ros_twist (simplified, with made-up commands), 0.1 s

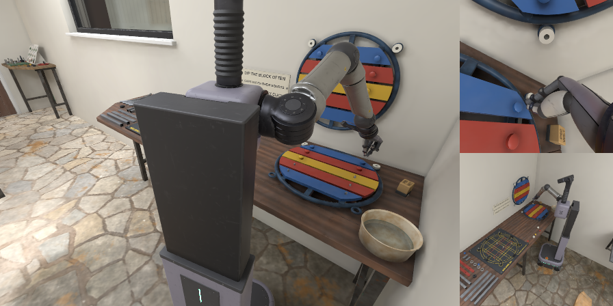R 541 -427 96, 0 0 -100, 71 -70 0, 0, tips 12 34 104, 19 40 105, 5 41 105, -8 34 52. Base. Camera -454 -229 594, 78 35 -51, 41 -91 0

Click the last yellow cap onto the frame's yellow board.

twist: {linear: {x: 0.000, y: 0.000, z: 0.000}, angular: {x: 0.00, y: 0.00, z: 0.00}}
gripper: {position: 0.000}
thumb: {thumb_x: 0.000, thumb_y: 0.000, thumb_z: 0.000}
index: {index_x: 0.000, index_y: 0.000, index_z: 0.000}
middle: {middle_x: 0.000, middle_y: 0.000, middle_z: 0.000}
ring: {ring_x: 0.000, ring_y: 0.000, ring_z: 0.000}
cmd_vel: {linear: {x: 0.000, y: 0.000}, angular: {z: 0.00}}
